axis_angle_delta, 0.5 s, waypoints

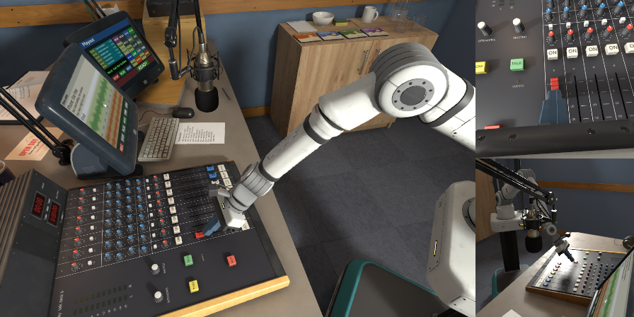R 693 336 803, 40 50 -77, 78 -62 0, 0. Camera 407 627 1483, 38 -60 -70, -84 -54 0

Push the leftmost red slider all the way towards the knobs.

position: 0.4 0.5 0.2; rotation: 0.89 -0.45 0.02 0.1; gripper: 0.2
